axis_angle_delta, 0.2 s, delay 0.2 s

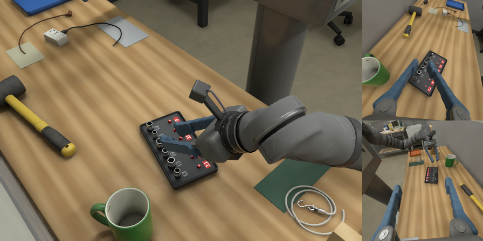R 392 -236 270, 6 89 -45, 100 -6 1, 124. L 522 108 122, 11 -78 -61, -99 -13 0, 26. Camera 799 434 634, -45 -50 -74, -72 70 -3

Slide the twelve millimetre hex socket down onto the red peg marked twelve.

right position: 0.0 0.0 0.0; rotation: 0.95 0.15 -0.29 0.1
left position: 0.6 -1.3 -4.2; rotation: 0.14 -0.01 -0.99 7.7
